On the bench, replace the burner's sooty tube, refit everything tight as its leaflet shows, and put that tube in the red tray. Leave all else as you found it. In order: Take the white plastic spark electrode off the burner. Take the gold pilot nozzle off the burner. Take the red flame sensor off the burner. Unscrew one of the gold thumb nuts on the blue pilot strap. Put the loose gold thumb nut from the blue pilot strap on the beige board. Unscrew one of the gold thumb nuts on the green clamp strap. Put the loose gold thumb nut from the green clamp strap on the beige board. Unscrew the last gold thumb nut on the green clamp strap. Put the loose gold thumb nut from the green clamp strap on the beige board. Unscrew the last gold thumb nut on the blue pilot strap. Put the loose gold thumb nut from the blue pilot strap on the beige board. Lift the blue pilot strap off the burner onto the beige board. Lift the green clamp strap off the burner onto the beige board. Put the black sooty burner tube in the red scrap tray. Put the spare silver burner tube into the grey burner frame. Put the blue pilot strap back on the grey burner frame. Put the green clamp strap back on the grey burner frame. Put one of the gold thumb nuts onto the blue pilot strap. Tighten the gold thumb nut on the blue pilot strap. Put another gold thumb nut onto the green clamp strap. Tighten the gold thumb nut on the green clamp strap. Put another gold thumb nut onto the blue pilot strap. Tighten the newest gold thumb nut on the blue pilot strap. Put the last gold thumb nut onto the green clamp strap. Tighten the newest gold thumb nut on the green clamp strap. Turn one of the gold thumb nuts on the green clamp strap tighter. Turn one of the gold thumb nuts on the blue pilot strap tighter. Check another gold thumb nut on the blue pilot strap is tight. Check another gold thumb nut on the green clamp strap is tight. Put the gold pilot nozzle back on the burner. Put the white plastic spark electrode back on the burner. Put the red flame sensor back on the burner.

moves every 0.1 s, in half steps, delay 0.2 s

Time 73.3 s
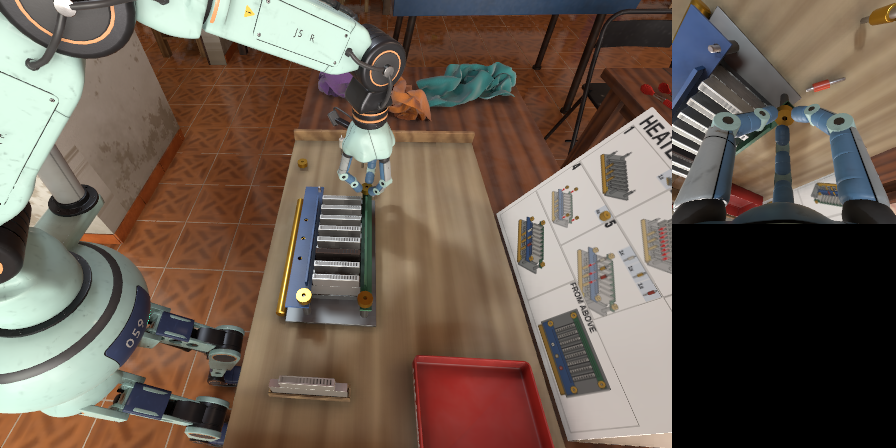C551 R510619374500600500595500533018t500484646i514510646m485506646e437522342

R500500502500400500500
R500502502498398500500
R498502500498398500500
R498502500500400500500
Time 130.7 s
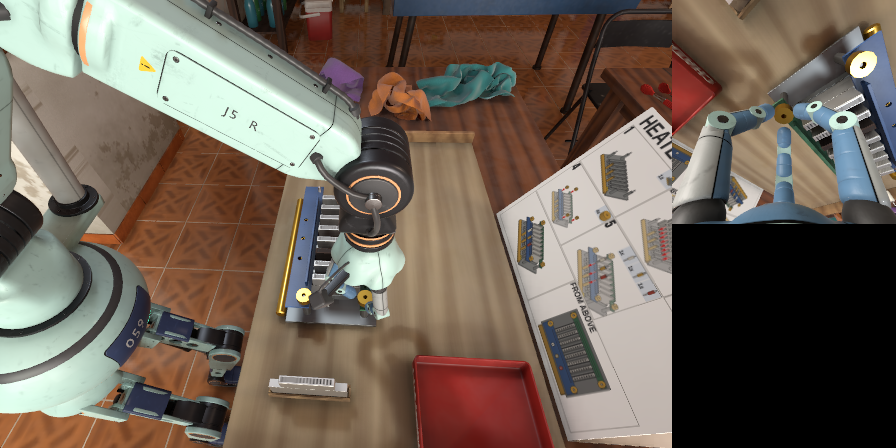C551 R505617312500600500477500597027t500478646i519510646m482511646e430512317

R500512500500562500500
R500512500500522500500
hold
R500502500500500500500
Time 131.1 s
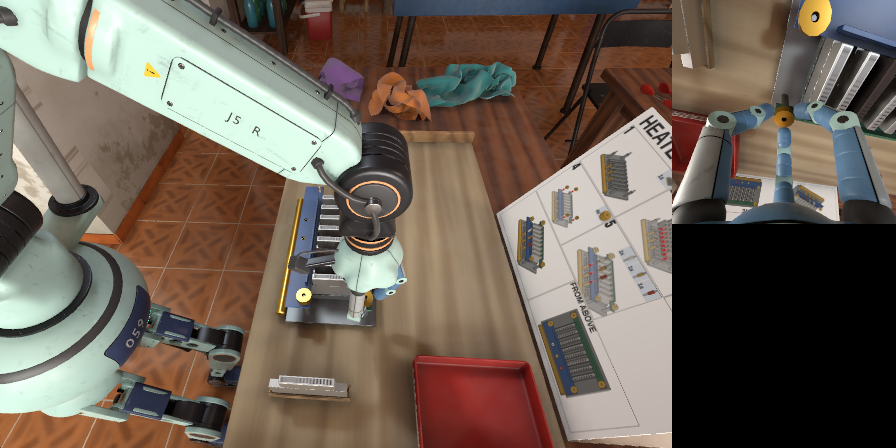C551 R505619311500600500535500594028t500478647i519511646m481511647e430512317

hold
hold
R500500500500496500500t500506500i496498500m504497500
R500500502500494500500
R500500502500494500500t500506500m505497500
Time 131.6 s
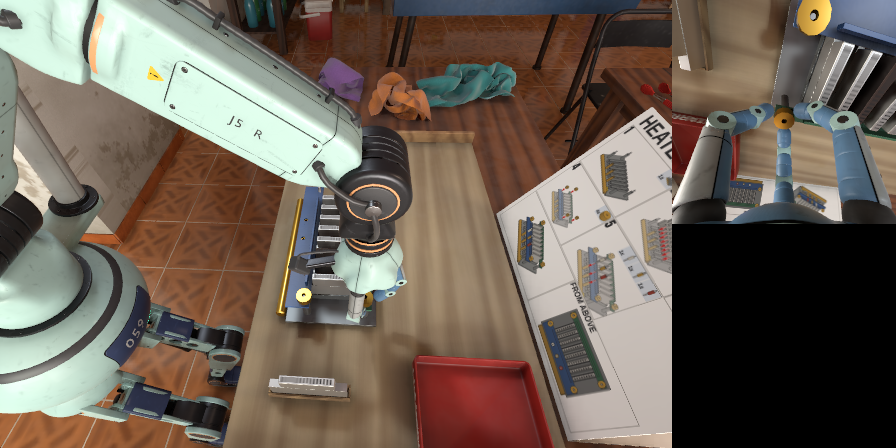C551 R505620311500600500535500593028t500478647i519510646m481511647e431513317

R500500500500490500500t500501499i496498500m501500499
R500500500500478500500t500504498i497499499m504498498
R500500500500462500500t500508496i492495496m510495495
R502500500500434500500t500512495i488493493m515492493
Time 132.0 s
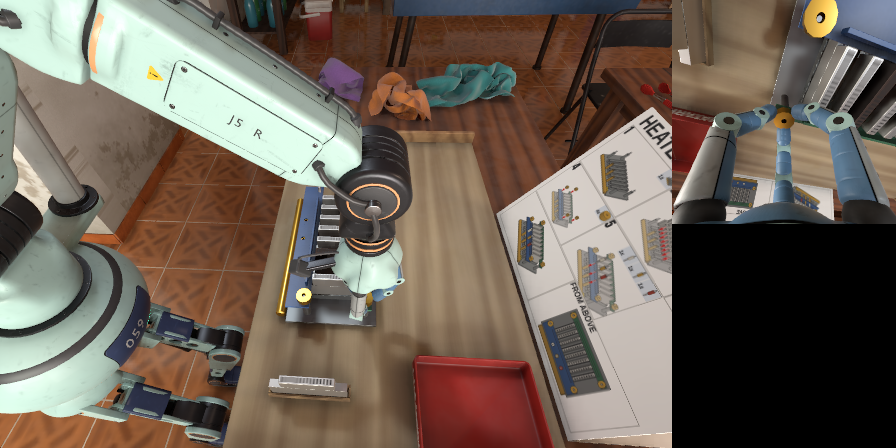C551 R505620312500600500528500596021t500482647i516509647m483509647e431513317

R502500500500408500500t500511495i490494494m513493493
R500500500500396500500t500511495i488494494m513492493
R500498500500402500500t500511495i487494493m514491492
R500496500500440500500
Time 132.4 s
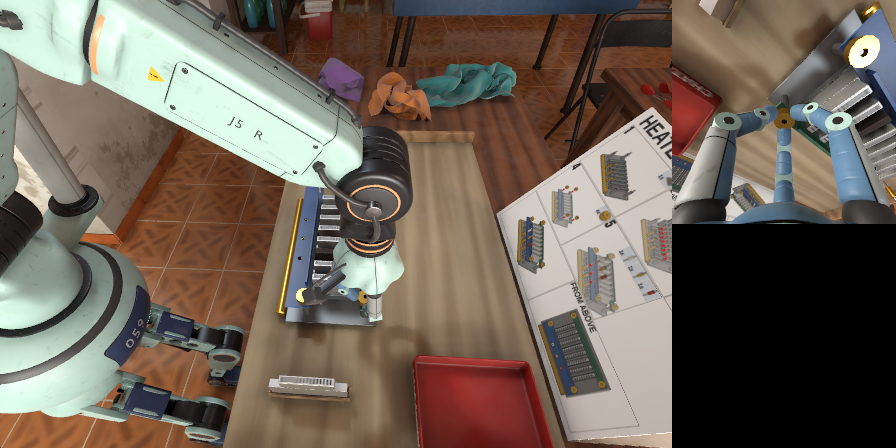C551 R505620311500600500463500593018t500483646i515508646m485509646e431513317

R500494500500478500500
R498492500
R498492500
R500494500
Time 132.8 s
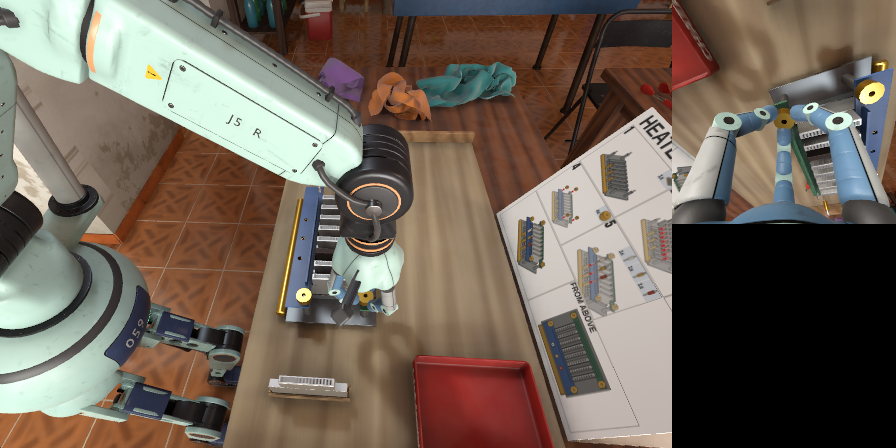C551 R505619311500600500440500580018t500483646i515508646m485509646e431512317

hold
hold
hold
R500490500
R499478504500502500500
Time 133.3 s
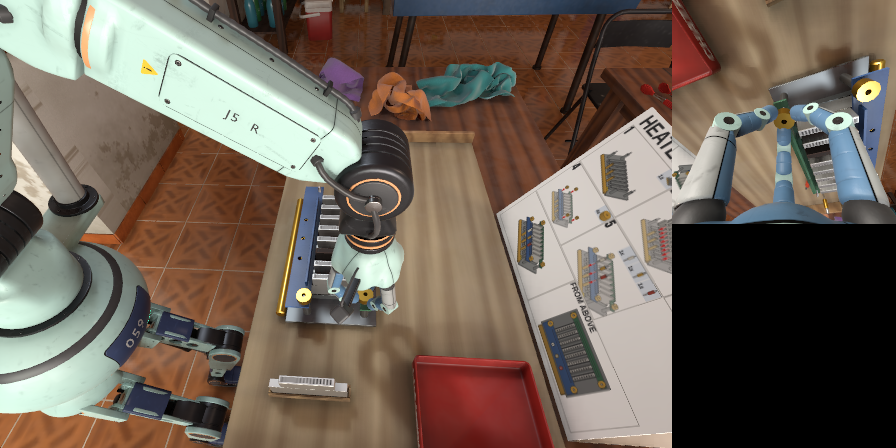C551 R505618312500600500440500580018t500483646i515508646m485509646e430512317

R493470524500518500500
R489472548500538500500
R482480580500560500500
R476490605500576500500
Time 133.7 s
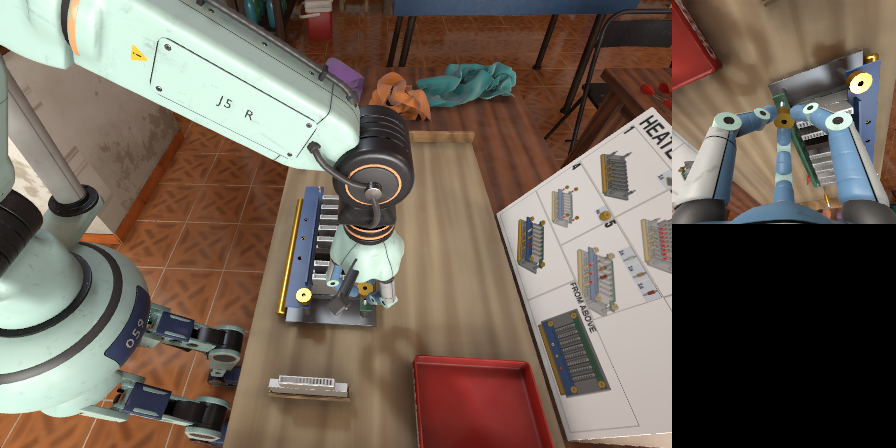C551 R505614314500600500445500583018t500483646i515508646m485509646e428510318

R472494616500588500500
R471498620502594501500
R471500620502598501500
R472502622502602500500
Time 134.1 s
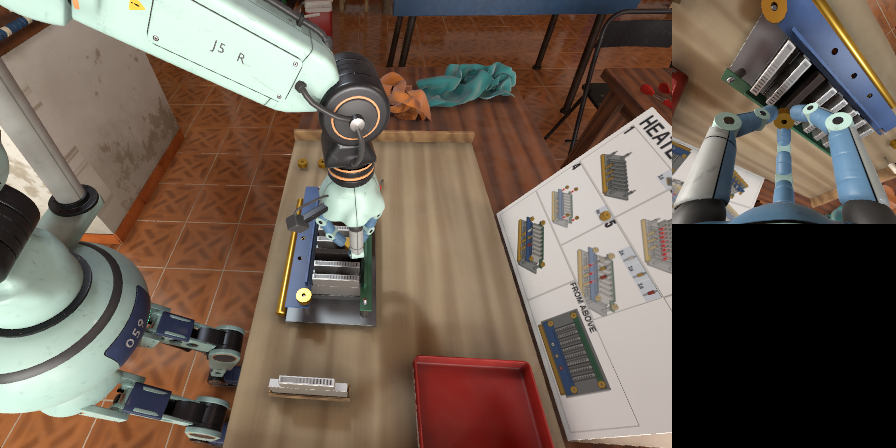C551 R499611338501600499505501600018t500483646i515508646m485509646e423507327

R471500620502602500500
R471500620502602500500
R471502620502600500500
R471504620502600500500
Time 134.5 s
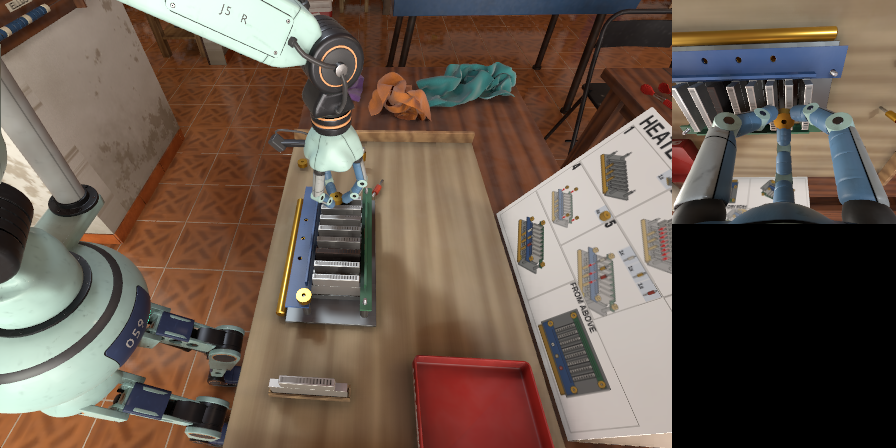C551 R494611361500600499566500575018t500483646i515508646m485509646e422507333

R474520613504594501500
R477540602504590501500
R484570572502582500500
R491588541502570500500
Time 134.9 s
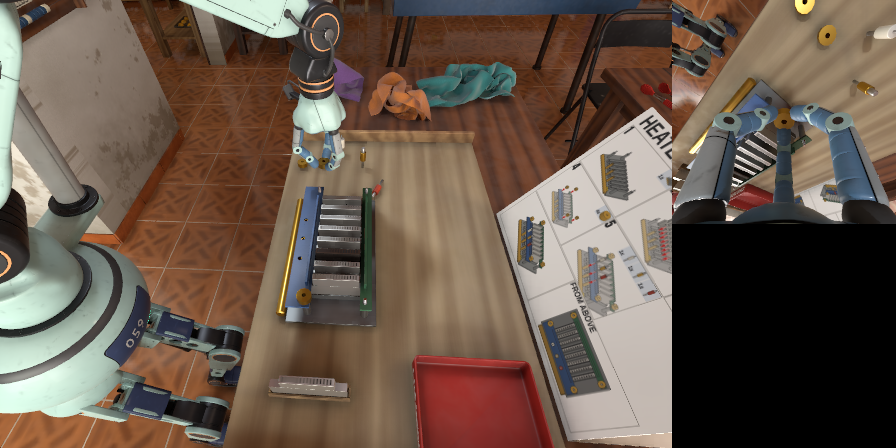C551 R487613387500600499599500511018t500483646i515508646m485509646e424511344

R496578517502542500500
R499556504i488494494m513490492
R500536498
R501522498
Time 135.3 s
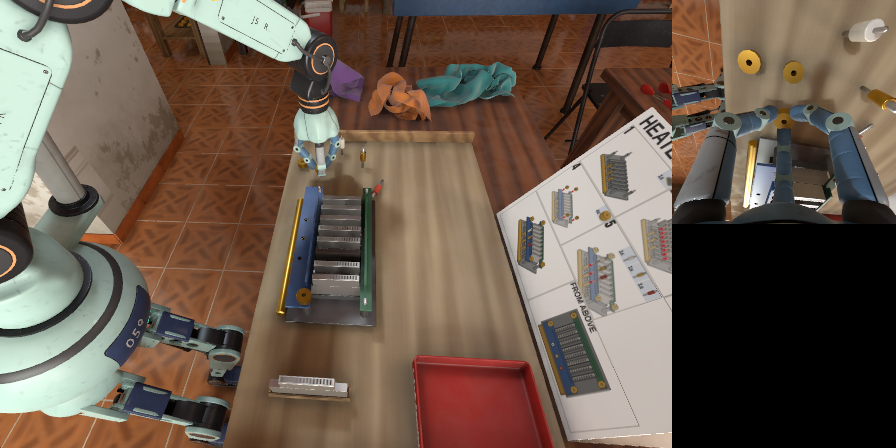C551 R485629398500600499593500463018t500483646i515508646m485509646e429518352

R502510500
hold
hold
Rt500506498i494497498m507495497
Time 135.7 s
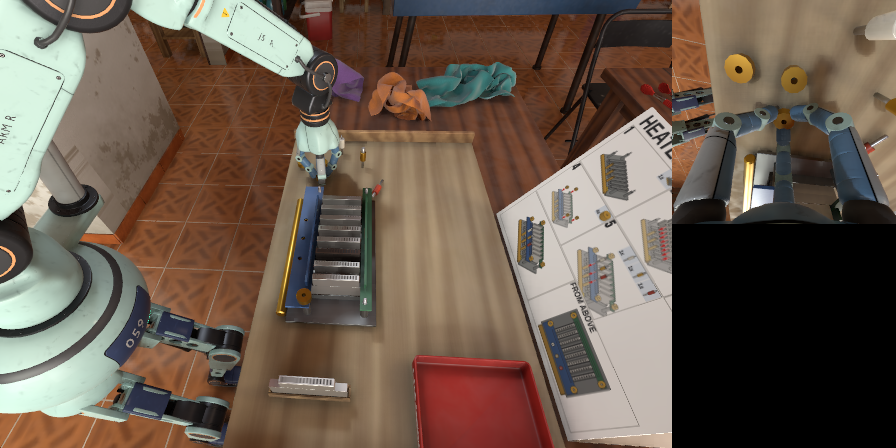C551 R485634398500600500592500462018t500483646i515508646m484508646e431520354

Rt500500499i499500500m501500500
Rt500498500i502501500m498501500
R500496500500502500500t500496500i503502500m497502500
R500474500
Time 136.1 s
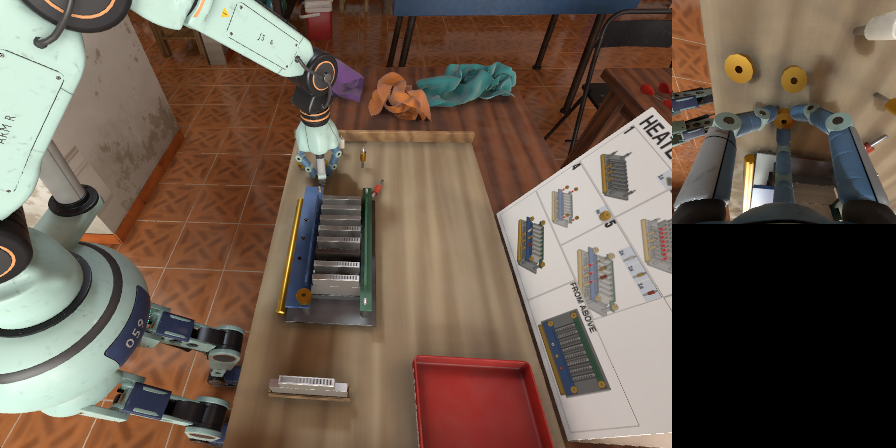C551 R485634398500600500593500462020t500483647i515509646m484509647e431520353

R499446496500506500500
R498418482500534500500t500498500
R499406461500566500500i501501500
R498424424500588500500
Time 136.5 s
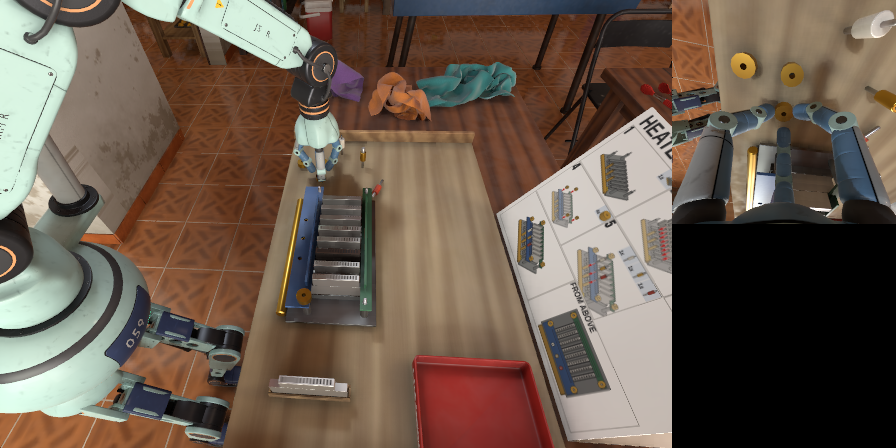C551 R485628398500600500592500460026t500479647i518510646m481510647e429518352

R496454390500600500500
R494478372500606502500
R494494366500612502500
R494500366498614500500
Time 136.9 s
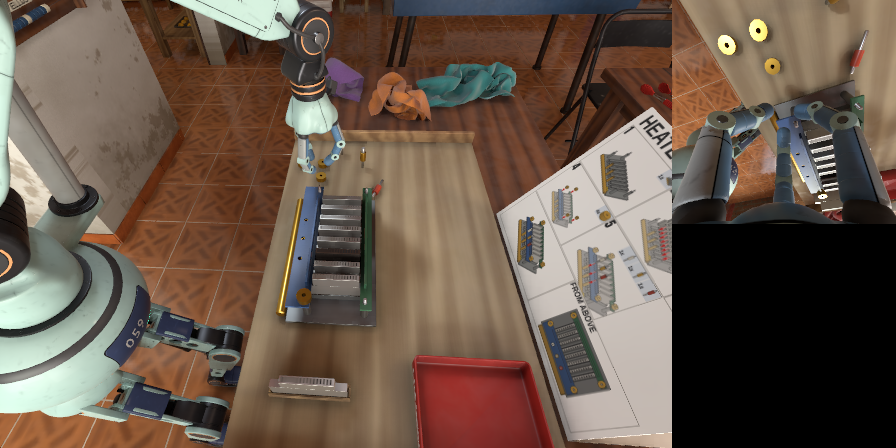C551 R484612382501600500551500414028t500477647i519511646m481511647e420508341

R495500368498614500500
R494500366498614500500
R496502363498614500500
R496504363498610500500
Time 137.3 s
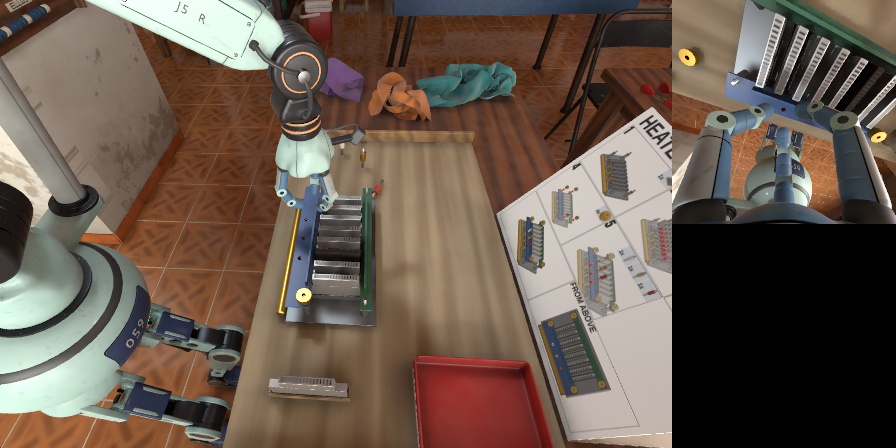C551 R483611353500600501469501405028t500477647i519511646m481511647e414502329

R495506369498600500500
R495514392498582500500
R497524420498560500500
R500534457498532500500
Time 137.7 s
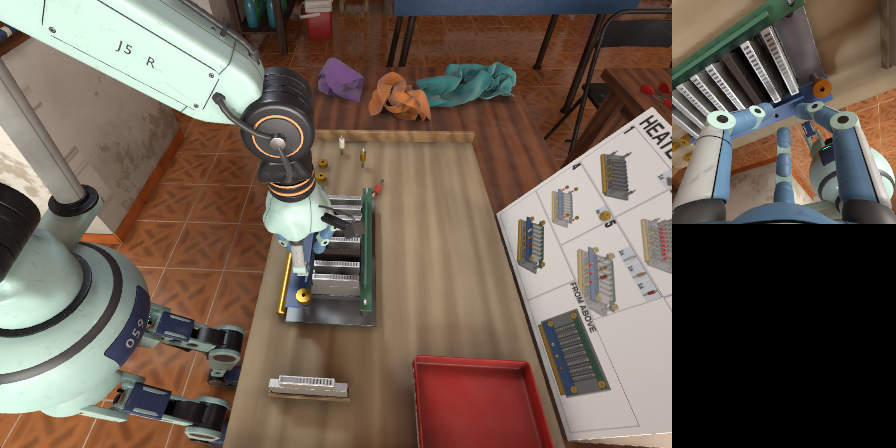C551 R482612324500600501409500459028t500477647i519511646m481511647e410500321

R501538485498510500500
R502524500
R500508500
hold
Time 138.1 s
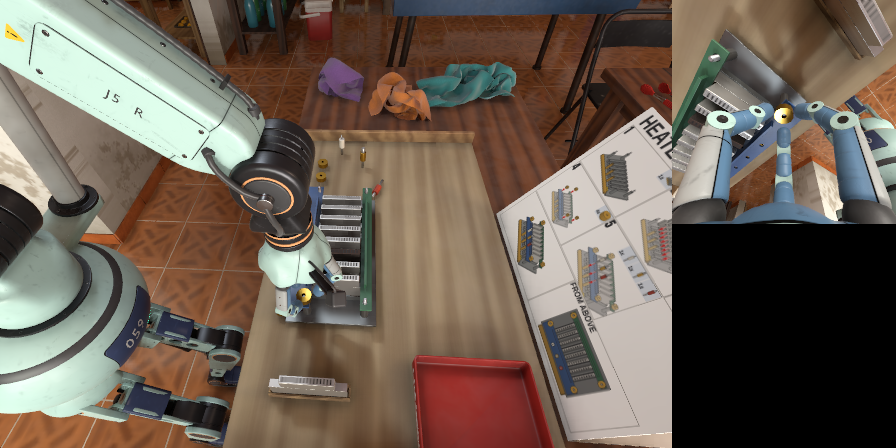C551 R481619313500600501401500487028t500477647i519511646m481511647e414502318

R500500500
Rt500505500i496498500m505498500
R499500502500498500500
R497502503500496500500t500505500m501500500
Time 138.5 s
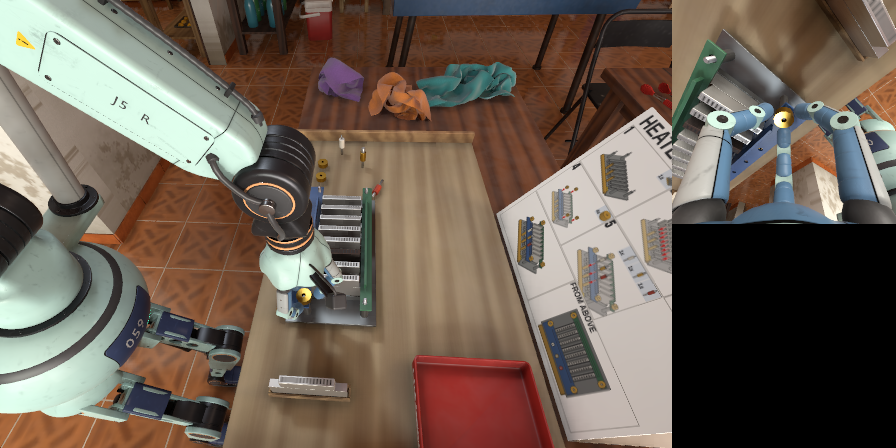C551 R481619313500600500401500486028t500478647i519511646m481511647e414502318

R499502502500496500500t500505500i496498500
R498502500500496500500t500502500i499499500m503498499
R498502500500494500500t500505498i495497498m508495497
R498502500500490500500t500508496i491494495m512493495
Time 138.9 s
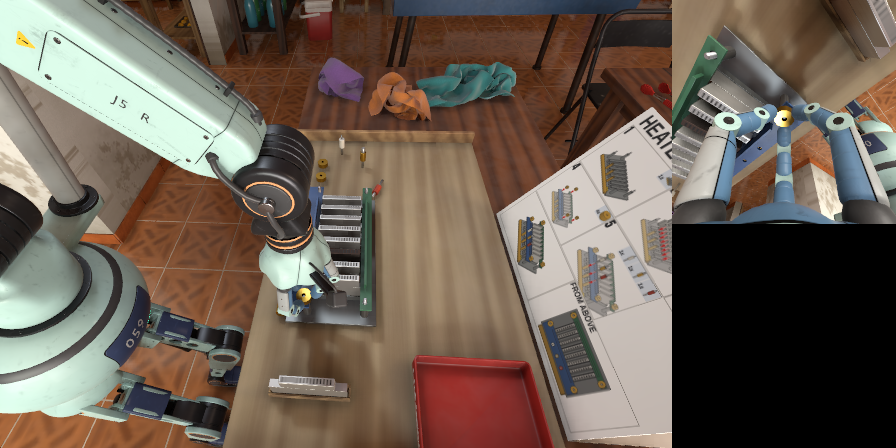C551 R481619313500600500401500484021t500482647i516510647m482510647e414502318

R500500500500480500500t500510495i489493494m512494494
R500500500500464500500
R500500500500434500500
R500500500498406500500i490493495
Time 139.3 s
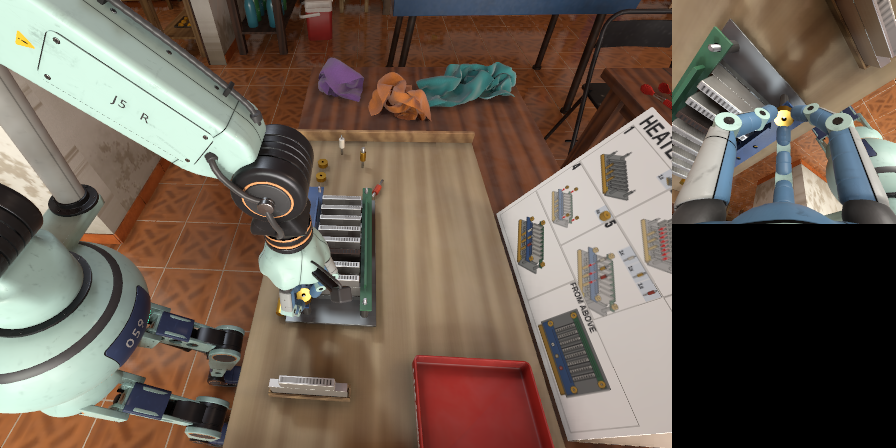C551 R481620313500600500404500472019t500483647i515509646m484508647e414502318

R500500500498394500500
R500500500500394500500
R500500500500392500500
R500500500500392500500
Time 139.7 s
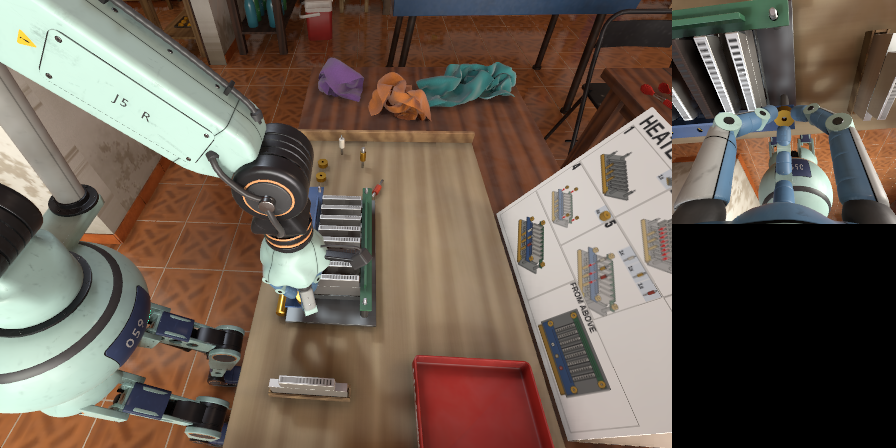C551 R481620314500600500445500417019t500483647i515509646m484509647e414502318

R500500500500394500500
R500500500500394500500
R500500500500392500500
R500500500500392502500t500508496i491492495
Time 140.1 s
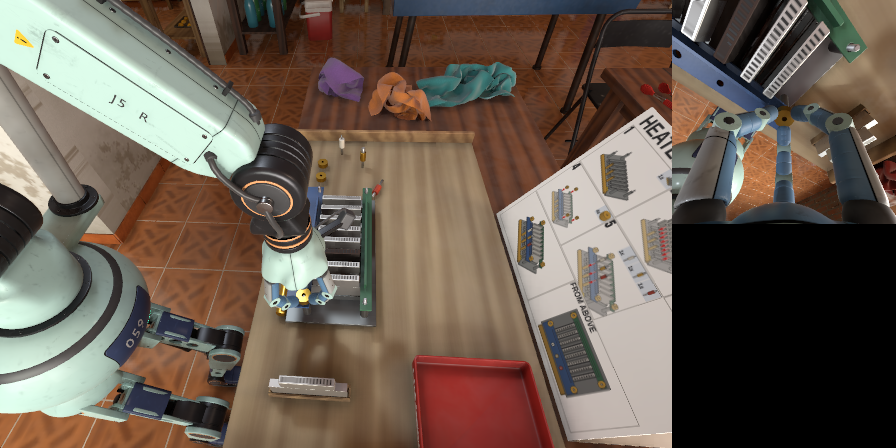C551 R481619313500600500523500403019t500483647i515509646m484509647e414501318

R500500500498394500500
R500500500498402500500
R500500500500438500500
hold
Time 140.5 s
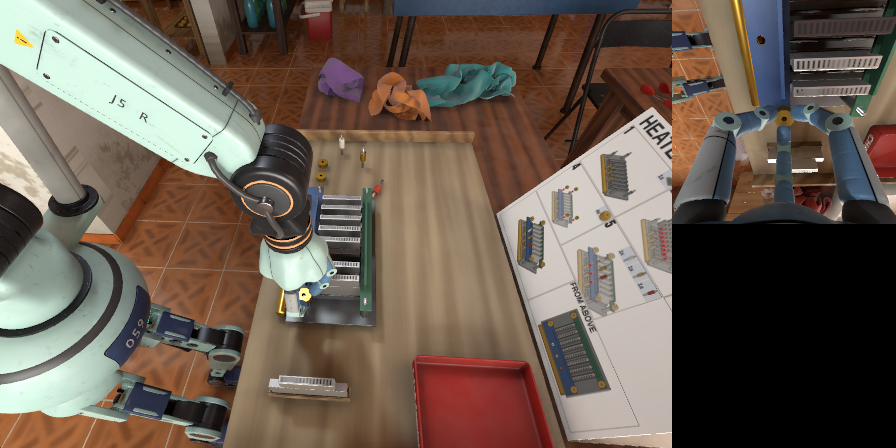C551 R481619313500600500586499449019t500483646i515509646m484509647e414501318

R500500500500496500500
hold
hold
R500494500t500507497i493494496m508496496
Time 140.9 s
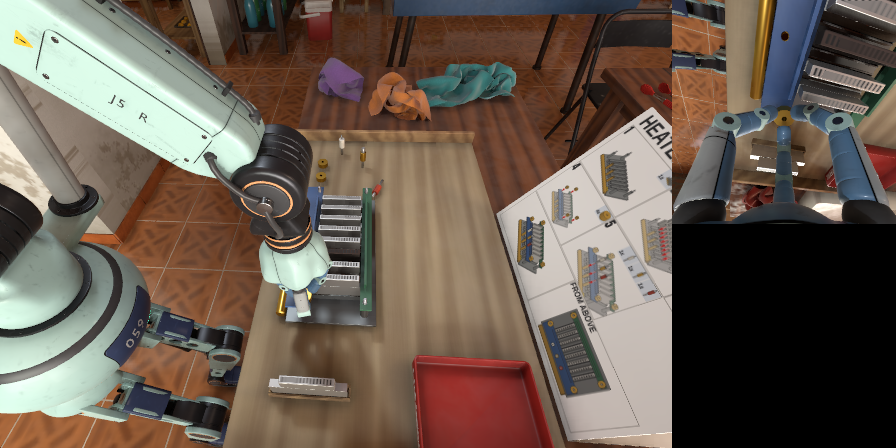C551 R481619313500600500594500466019t500483646i515509646m485509647e414501318

R500488500500508500500t500502499i497498499m503499499
R500488500500550500500t500499500i501501500m499501500
R500494500500594500500t500494501i505504501m494503501
R500496500500612500500t500494501
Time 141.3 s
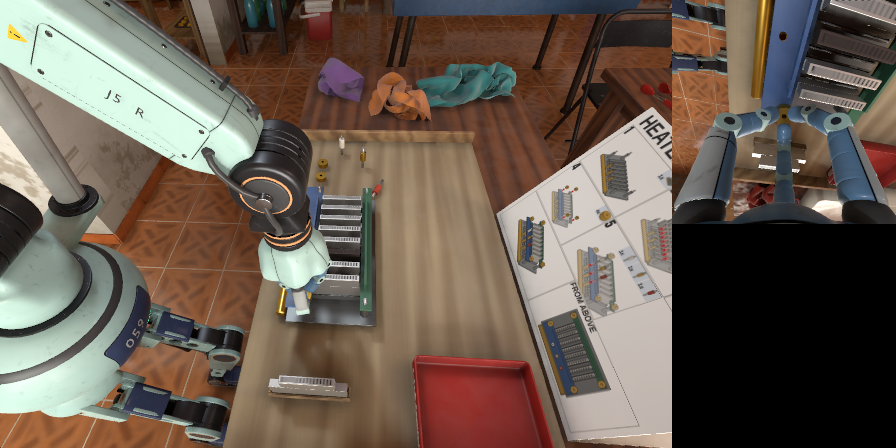C551 R481618313500600500591500459013t500486645i513506645m488507645e413501318

R500498500502616500500
R500500500502616500500
R500500500500616500500
R500500500500616500500
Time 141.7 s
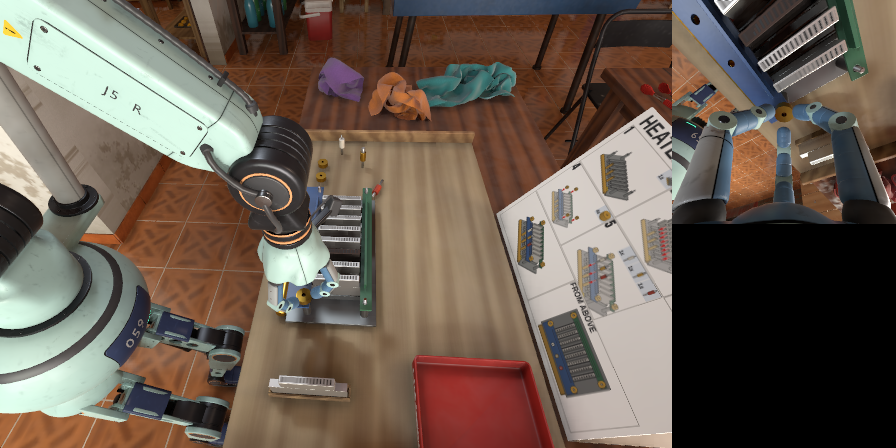C551 R481617313500600500530500405025t500479646i518510646m482510646e413501318

R500500500500616500500
R500500500500616500500
R500500500500616500500
R500504502500614500500
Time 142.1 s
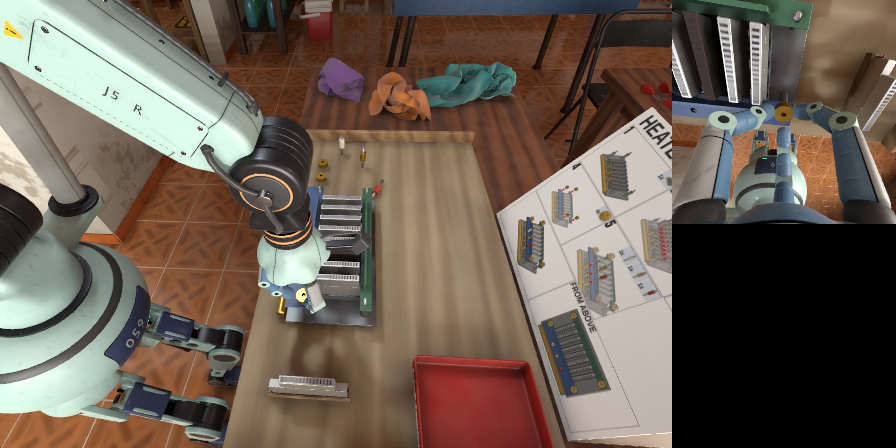C551 R481617313500600500445500417026t500479646i518510646m481510646e413501318

R500508500500608498500
R500510500500568498500
R500510500500524500500
hold
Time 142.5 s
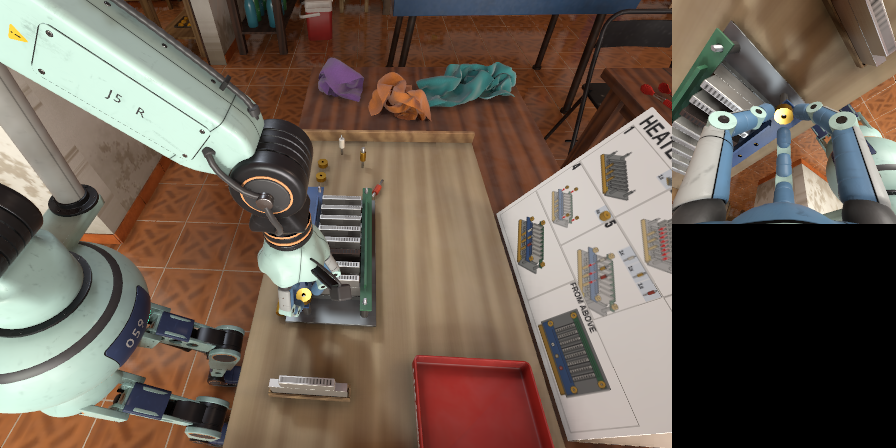C551 R481619313500600500401500485026t500479646i518510646m481510646e413501318

hold
hold
R500500500500496500500t500505500i497498500m504498500
R500500500500494500500
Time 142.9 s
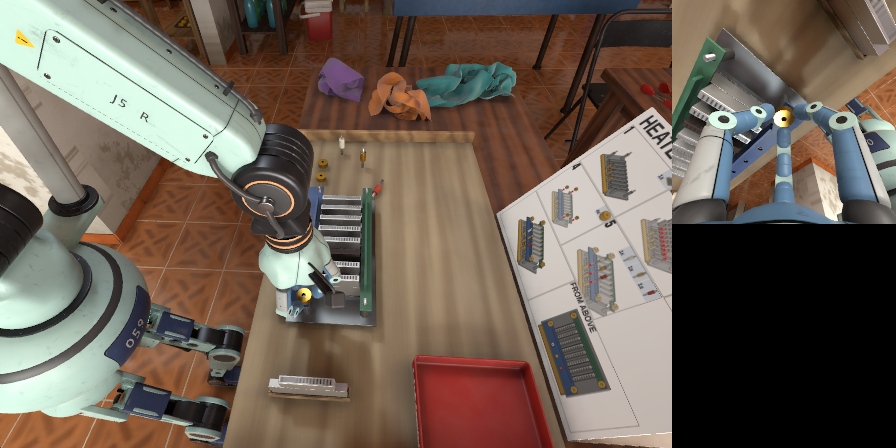C551 R481619313500600500401500486026t500479646i518510646m481510646e414501318

R500502500500494500500t500505500i497498500
R498502500500490500500t500501499i501500500m501500500
R498502500500478500500t500504498i496498498m504498498
R500502500500462500500t500508496i492495496m508495496
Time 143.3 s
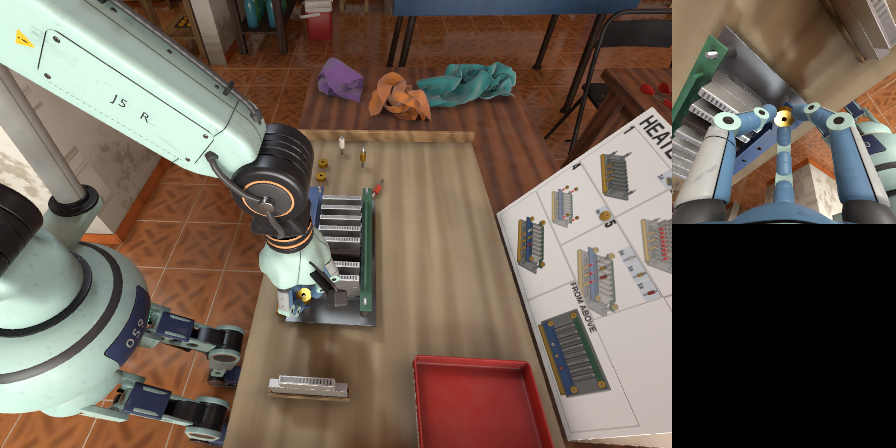C551 R481619313500600500402500481021t500482647i516509647m484509647e414501318

R500500500500432500500t500510496i489494495m511494495
R500500500500406500500t500508497i492495496m509496496
R500500500500396500500t500506498i494495497m508497497
R500500500498394500500t500507497i493494496m509497496
